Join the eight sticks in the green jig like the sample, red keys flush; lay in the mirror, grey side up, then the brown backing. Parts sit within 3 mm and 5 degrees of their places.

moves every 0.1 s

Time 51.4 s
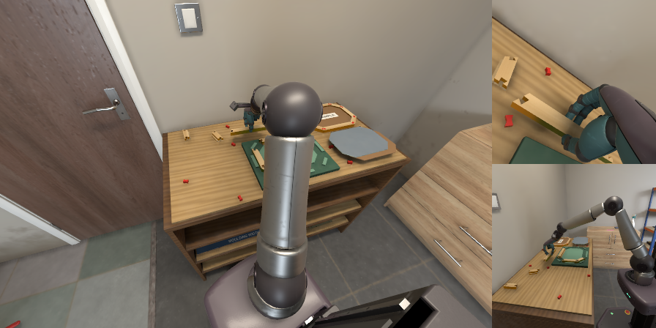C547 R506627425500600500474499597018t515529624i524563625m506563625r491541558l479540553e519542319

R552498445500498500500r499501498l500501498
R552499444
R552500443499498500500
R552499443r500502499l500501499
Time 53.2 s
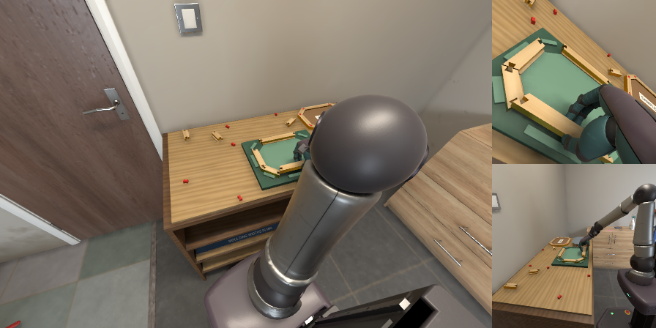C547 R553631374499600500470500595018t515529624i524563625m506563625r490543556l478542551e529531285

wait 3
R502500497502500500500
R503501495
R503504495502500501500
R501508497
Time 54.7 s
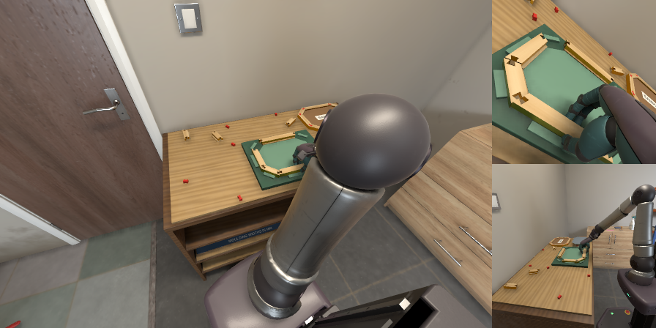C547 R553636374499600502470498595018t515529624i524563625m506563625r490543556l478542551e532532287

hold
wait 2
Rt501510497i499495498m500495498
R500499499t500499500i500499500m500499500
Rt500498500i500502500m500502500
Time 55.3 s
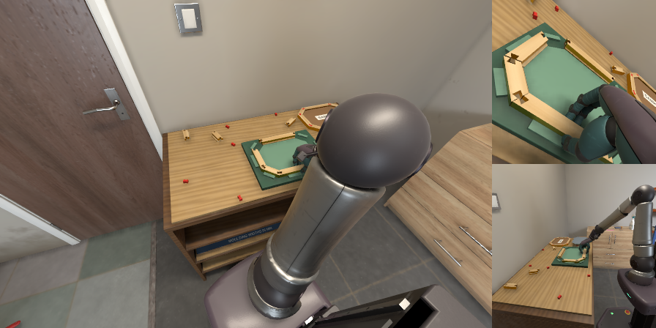C547 R554637374499600502469498595020t515528624i524563625m507563625r490543556l478542551e532532287

R499496499t500496500i500504500m500504500
R499487500t500494500i500508500m500508500r500499502l500499501
R496476502500501500500t500495500r500497503l500498505
R483474509500507500500t500498500m500504500r500498506l500499504
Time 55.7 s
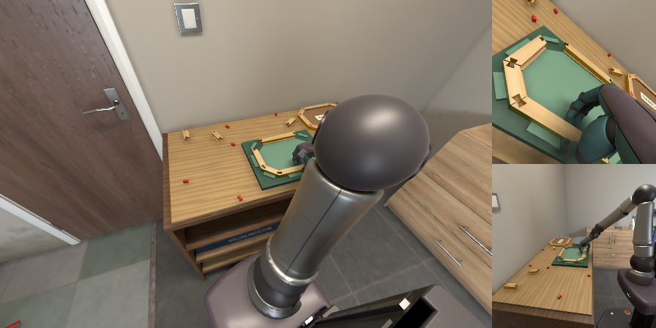C547 R553633374499600502470498595033t515523624i524570625m507571625r490542557l478541552e530531285

R467479517500513500500r500499504l501498504
R456488523500517500500i499500500l501499504
R453495525500518500500r500500502l501499504
R453498525500518500500r500500502
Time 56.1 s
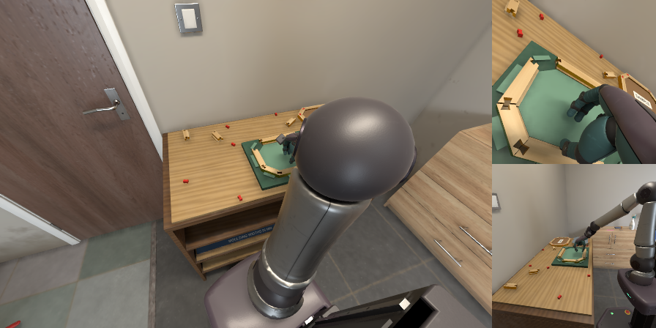C547 R540628381499600501487499599034t515522624i524572625m507572625r490540562l479539558e524530282

R455499524500518500500r500500502
R456499523500517500500r500500502l500500501
R458500523500517500500r500500502
R457499524500517500500r500500502
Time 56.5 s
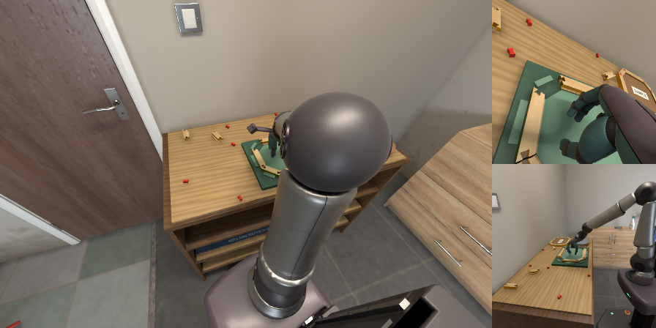C547 R525628389500600501508499600034t515522624i523572625m507572625r490540565l479539559e521530286

R454500525501518500500
R451499526501520500500
R445499529501522500500
R439499533500525500500
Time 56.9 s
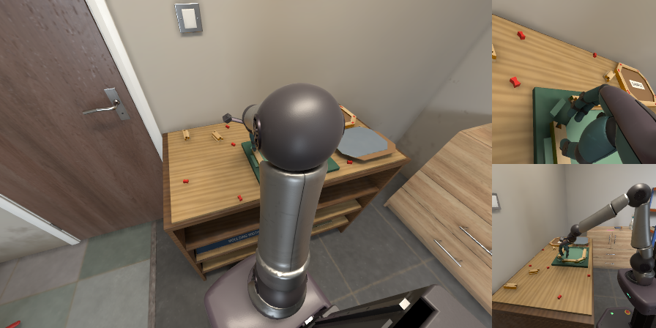C547 R507628398500600501531499595034t515522624i523572625m507572625r490540566l479539560e513532295

R434500536500526500500
R432500536500527500500
R432500536500527500500
R434500535500526500500e453539548
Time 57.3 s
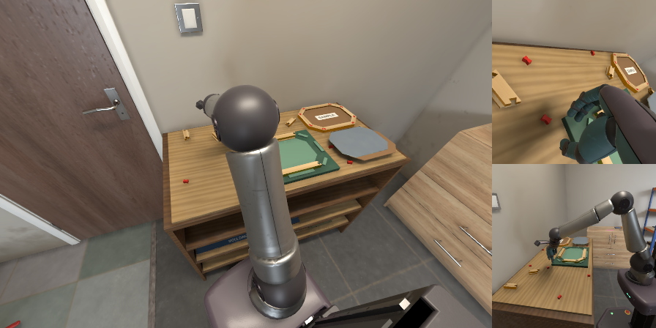C547 R484628411500600500559500580034t515522624i523572625m507572625r490540566l479539560e497541311

R441500531500524500500e458542544
R451501526500520500500
R466505517500514501500
R479508510501508501500
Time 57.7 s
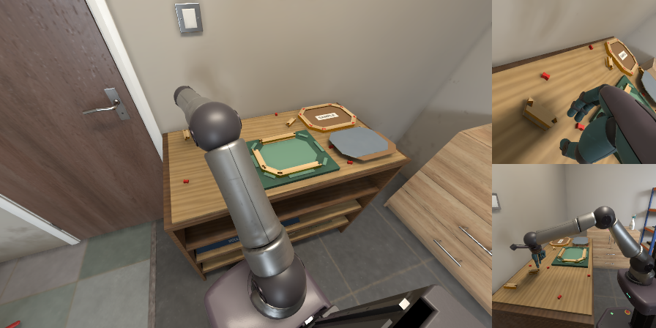C547 R465629421501600500578500563034t515522624i523572625m507572625r490540566l479539560e484555324

R492507504
hold
R500500500500500500500
hold
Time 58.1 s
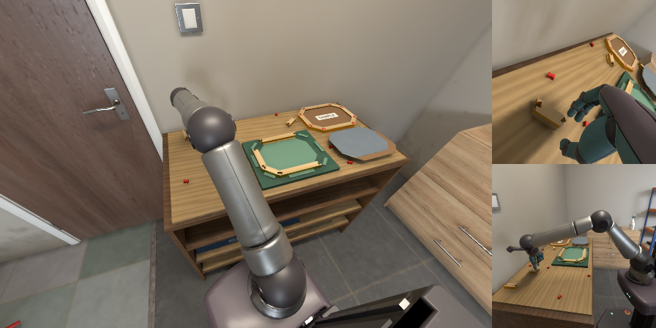C547 R463631422500600500580500560034t515522624i523572625m507572625r490540566l479539560e482558326

hold
R502502504
R502504508
R503507514
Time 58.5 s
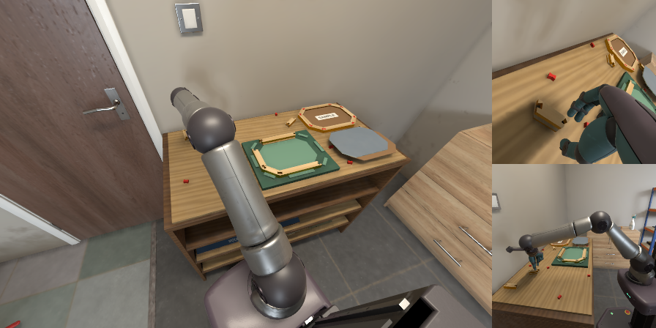C547 R463631424500600500580500560034t515522624i523572625m507572625r490540566l479539560e482559327

R503509518
R504512520500501501500
R503515519
R502517513
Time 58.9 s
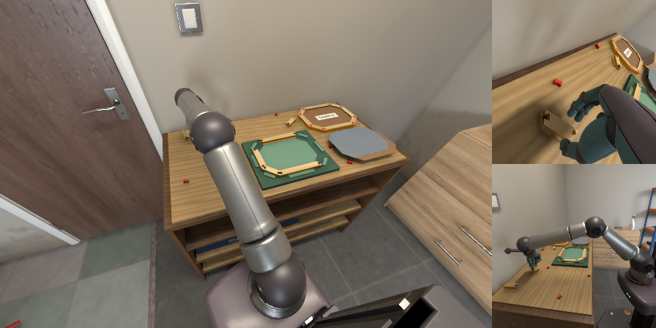C547 R464636430500600500580500560034t515522624i523572625m507572625r490540566l479539560e481565333

R502517507
R502513502
R501509500
R501504499
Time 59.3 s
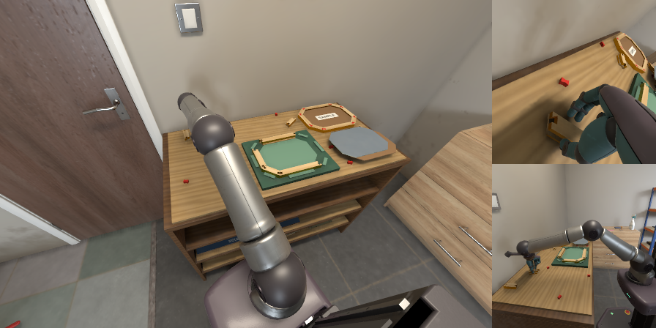C547 R464641432500600500580500560034t515522624i523572625m507572625r490540566l479539560e480568335

R500502499
R501500499
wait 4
R502499499
hold
hold
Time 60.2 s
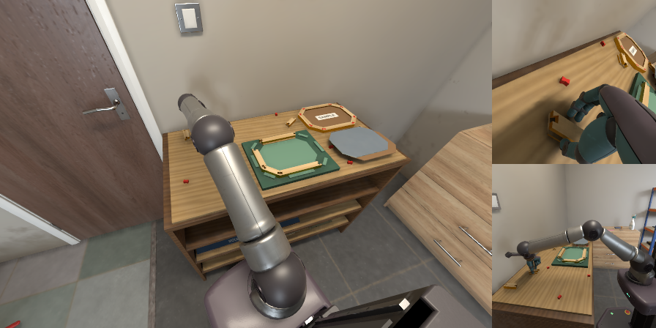C547 R464641432500600500580500560034t515522624i523572625m507572625r490540566l479539560e480568335

hold
Rt500504500i500495500m500495500
hold
Rt500504500i500495500m500495500
Rt500504500i500495500m500495500
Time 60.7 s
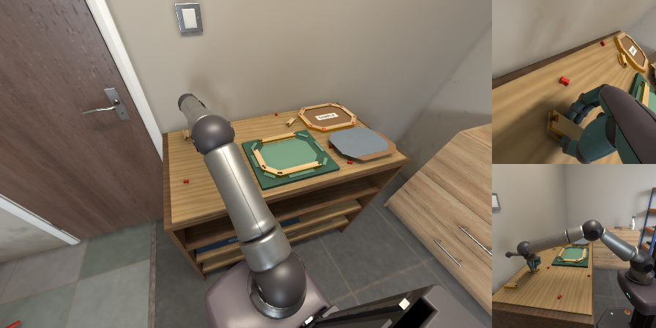C547 R464641432500600500580500560025t515526624i523567625m507567625r490540566l479539560e480568335

Ri500495500m500495500
Rt500504500i500495500m500495500
Rt500503499i500498499m500499499
Rt501512497i499495498m499496498r500500498l500501498
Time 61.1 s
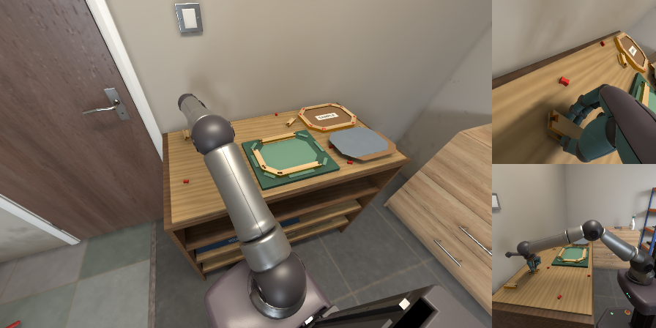C547 R464641432500600500580500560021t515527625i524563626m507563626r490540566l479539560e480568335

Rt502520494i499492497m499492496r500500497l501500497
Rt502521493i499490497m499491496l501501497
R501497499i499489497m500490496r500500497l501501497
R501488499r500500497
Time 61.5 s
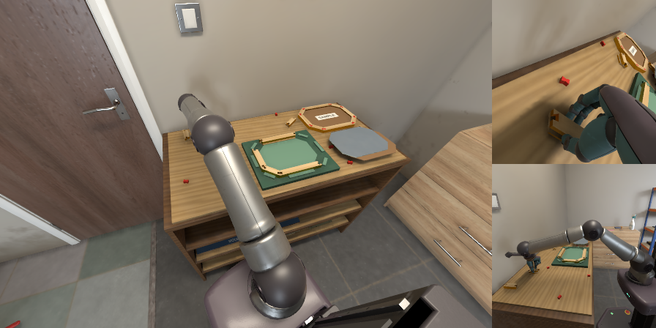C547 R464641432500600500580500560018t515530624i524563625m506563625r490540562l479540556e480568335

R502476499l500500498
R509464499500499500500r500500497l500500498
R519460499500497500500
R539469497500495500500r500501497l500501498
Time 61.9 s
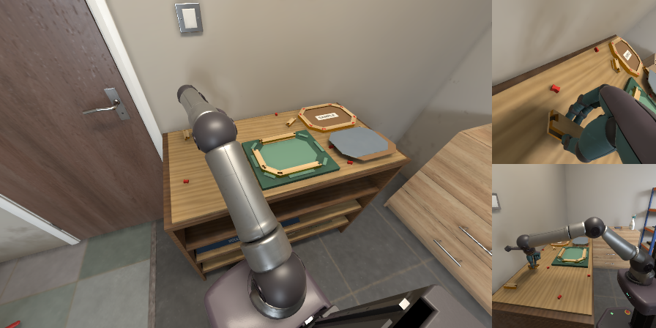C547 R467631432500600500580500561018t515529624i524563625m507563625r490540559l479540554e483564333

R557483496500493500500
R570494495500492500500
R573498495500491500500r499501499l500501498
R573499495500491500500e539476487
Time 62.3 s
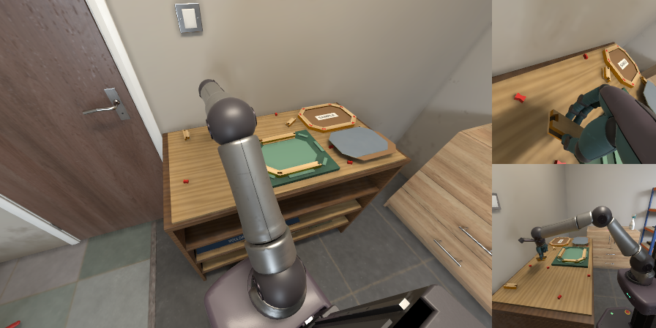C547 R488627431500600500573500568018t515529624i524563625m507563625r490541557l478541552e494552327

R573499495500491500500
R573499495500491500500r500501499
R573499495500491500500
R573499495500491500500
